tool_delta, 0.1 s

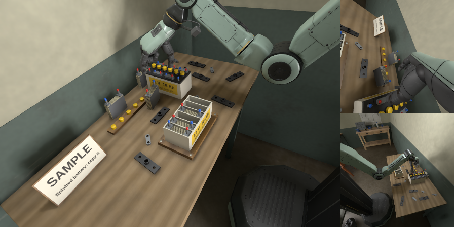R -85 373 639, -7 98 21, -95 0 -31, 58, tips 19 3 149, 19 109 150, 8 52 89, -14 48 79. Base. Camera 539, -6 70 71, 100 9 0

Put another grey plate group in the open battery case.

R450514513493491476501t500500500i500500500m500500499r500500500 B500500500
